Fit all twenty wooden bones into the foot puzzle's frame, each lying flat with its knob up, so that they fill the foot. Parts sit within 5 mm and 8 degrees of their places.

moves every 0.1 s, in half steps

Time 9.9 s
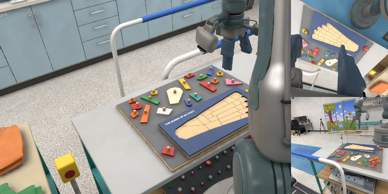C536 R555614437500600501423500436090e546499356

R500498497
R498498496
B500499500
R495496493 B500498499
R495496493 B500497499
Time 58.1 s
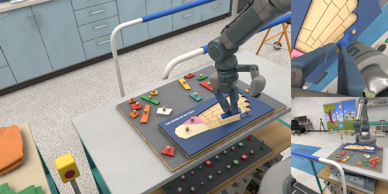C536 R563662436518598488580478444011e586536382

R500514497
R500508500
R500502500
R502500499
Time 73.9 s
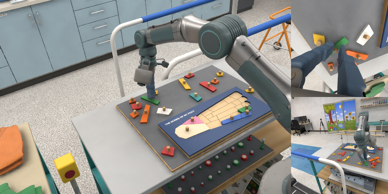C536 R488669481498597477495477403017e546581425

R502512500
R502506498500500500493
hold
hold
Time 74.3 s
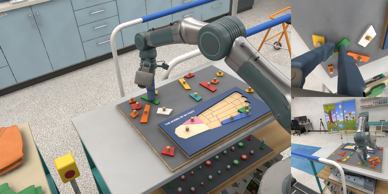C536 R488671481498597477496477403012e546582425

hold
hold
R502492498502500500497
R502486500
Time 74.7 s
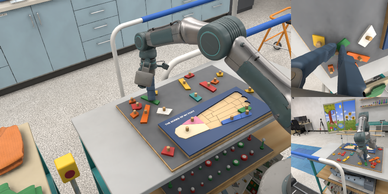C536 R488671481499597477495477403011e546582425

R502472500
R504460498
R515452492500496500500
R530454484498488500500
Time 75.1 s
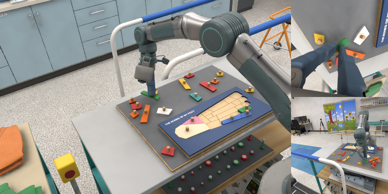C536 R489664480499597477497477403011e547579423

R554462474500478500500
R575472462500470500500
R596482450500462500500
R607490446500458500500
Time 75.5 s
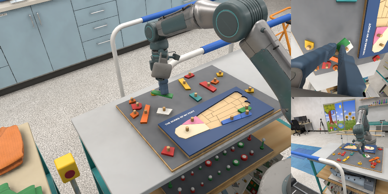C536 R504659473503597478519478404011e555566417

R613496445500454500500
R615498444500454498500
R615498444500454498500
R614496443501454498500
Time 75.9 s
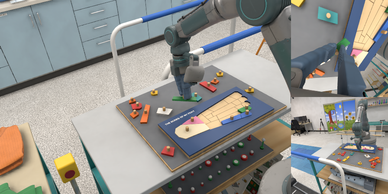C536 R527660462510598481548479415011e566552407

R612496446499454497500
R612498446499454497500
R612498446499454497500
R611496446501454498500
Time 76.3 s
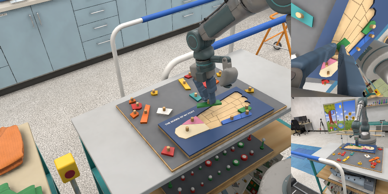C536 R549660451516598486572479434011e577542396

R598496453501460499500
R580498462499466499500
R553504474499478498500
R532510483499486498500
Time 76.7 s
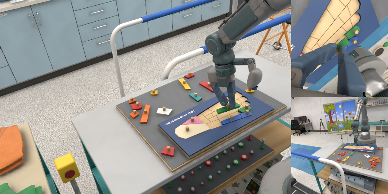C536 R563660444518598489584479450011e585537387

R516516491
R505518497
R502514499
R499506498502500499500
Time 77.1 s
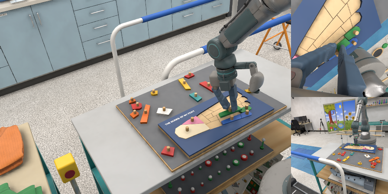C536 R565664444519598489585478452011e585538388

R502502499
hold
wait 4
R499498498
hold
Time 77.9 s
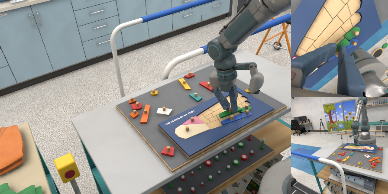C536 R565664444519598490585478452011e585538388

R499498498
hold
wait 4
R502504499499500498500
R502510499497498495500
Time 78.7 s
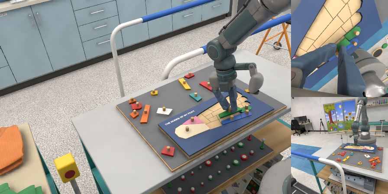C536 R565665444520597489585477452011e584538388

R500516500
R499514498
R502512496
R502510496
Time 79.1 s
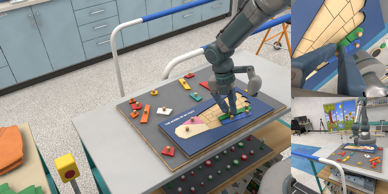C536 R565668444521597488585476453011e582539391

R503508498
R506504498
hold
hold
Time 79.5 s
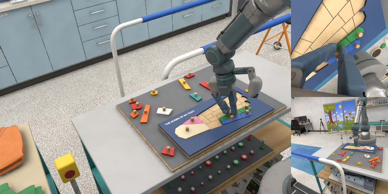C536 R565669444521597488585476453011e582540392

hold
R502500499502500499506
hold
R503496498
R503488498
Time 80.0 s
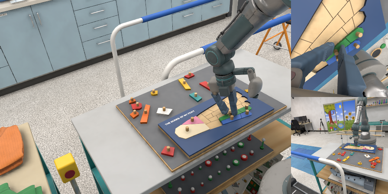C536 R565669444522597489585476452017e582540392

R503474498
R501464497500502500500
R488460500500506500500
R472464504500510500500
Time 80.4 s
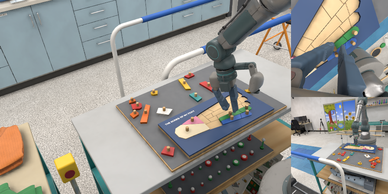C536 R565663443521597489584476451017e584538388

R447478512500514500500
R426492516500520500500
R404500519498528501500
R392498523500532503500
